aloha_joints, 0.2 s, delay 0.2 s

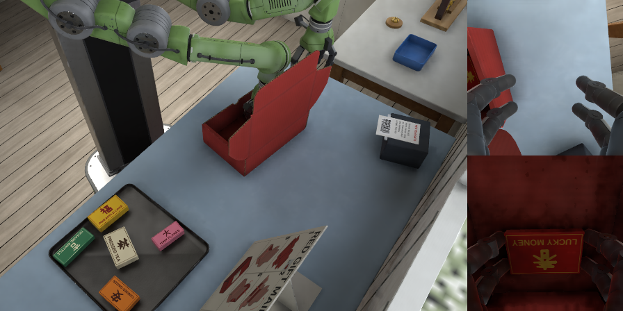R joints -52 44 17 25 148 103 11, 437 265 18, 0 0 -100, -99 -16 0, 85, tips 18 -51 147, 18 50 147, -18 50 147, -18 -51 147. L joints 36 -14 71 58 114 154 -11, 415 440 127, 0 0 -100, 0 100 0, 68, tips 19 42 147, 18 -41 147, -18 -42 147, -18 42 147. Torso joints 700. Base. Camera 1072 -293 976, -49 34 -80, 56 83 1
[0.624, -0.252, 1.246, 1.019, 1.994, 2.696, -0.198, 0.54, 0.019, 0.042, 0.147, 0.018, -0.041, 0.147, -0.018, -0.042, 0.147, -0.018, 0.042, 0.147, -0.915, 0.765, 0.292, 0.429, 2.581, 1.790, 0.195, 0.67, 0.018, -0.051, 0.147, 0.018, 0.050, 0.147, -0.018, 0.050, 0.147, -0.018, -0.051, 0.147, 0.700, 0.000, 0.000, 0.000]

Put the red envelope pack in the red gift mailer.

[0.624, -0.252, 1.246, 1.019, 1.993, 2.697, -0.198, 0.54, 0.019, 0.043, 0.147, 0.018, -0.042, 0.147, -0.018, -0.042, 0.147, -0.018, 0.043, 0.147, -0.914, 0.761, 0.296, 0.430, 2.579, 1.794, 0.192, 0.69, 0.018, -0.052, 0.147, 0.018, 0.051, 0.147, -0.018, 0.051, 0.147, -0.018, -0.052, 0.147, 0.700, 0.000, 0.000, 0.000]
